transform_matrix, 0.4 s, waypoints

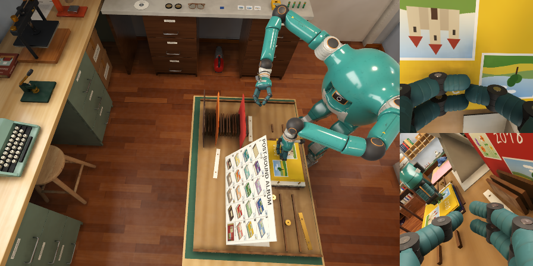R 538 -158 912, 58 79 -22, 58 -58 -57, 7, tips 0 -12 145, 12 11 147, -12 11 147. L 600 128 860, 7 13 -99, 48 87 15, 0, tips 0 7 130, 12 -5 131, -12 -5 131. Base. Camera 1189 387 2002, -21 -43 -88, -89 45 0
right matrix: 0.575 0.577 0.579 0.538 -0.207 -0.582 0.786 -0.158 0.791 -0.573 -0.215 0.912; gripper: 0.007; thumb: 0.000 -0.012 0.145; index: 0.012 0.011 0.147; middle: -0.012 0.011 0.147
left matrix: -0.875 0.479 0.073 0.600 0.484 0.865 0.132 0.128 0.001 0.151 -0.989 0.860; gripper: 0.000; thumb: 0.000 0.007 0.130; index: 0.012 -0.005 0.131; middle: -0.012 -0.005 0.131
base: 0.000 0.000 0.000

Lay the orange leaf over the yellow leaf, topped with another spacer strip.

right matrix: 0.215 0.810 0.546 0.570 -0.064 -0.546 0.835 -0.242 0.975 -0.214 -0.066 0.920; gripper: 0.008; thumb: 0.000 -0.013 0.146; index: 0.012 0.012 0.147; middle: -0.012 0.012 0.147
left matrix: -0.871 0.475 0.125 0.573 0.492 0.841 0.225 0.031 0.001 0.257 -0.966 0.860; thumb: 0.000 0.005 0.128; index: 0.012 -0.002 0.130; middle: -0.012 -0.002 0.130
